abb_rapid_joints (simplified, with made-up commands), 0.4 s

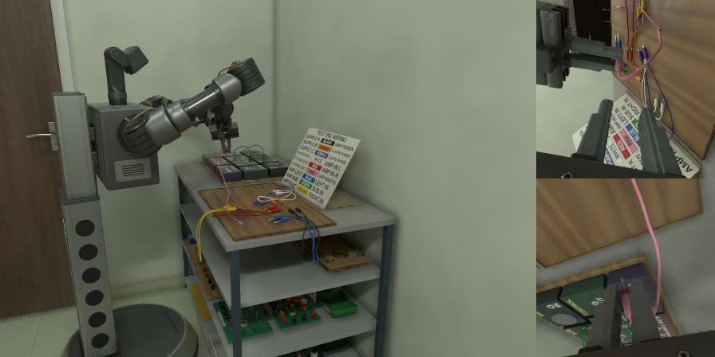R joints 121 18 -101 121 -56 4 128, 471 -14 199, 25 37 -90, -92 37 -11, 10. L joints 97 51 -91 112 -29 30 155, 504 103 237, -2 -90 -43, 28 41 -87, 26. Torso joints 634. Base. Camera -215 -1501 501, 50 83 -26, 86 -52 0
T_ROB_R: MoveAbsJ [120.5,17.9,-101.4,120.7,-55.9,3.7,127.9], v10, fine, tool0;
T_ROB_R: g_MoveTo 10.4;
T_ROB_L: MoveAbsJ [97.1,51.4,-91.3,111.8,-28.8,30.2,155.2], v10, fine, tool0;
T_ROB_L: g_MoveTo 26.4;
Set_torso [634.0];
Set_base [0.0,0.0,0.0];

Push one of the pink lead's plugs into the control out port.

T_ROB_R: MoveAbsJ [119.9,10.5,-99.3,110.4,-54.6,2.3,141.1], v300, fine, tool0;
T_ROB_R: g_MoveTo 0.0;
T_ROB_L: MoveAbsJ [96.9,51.2,-91.3,111.9,-28.6,30.0,155.3], v10, fine, tool0;
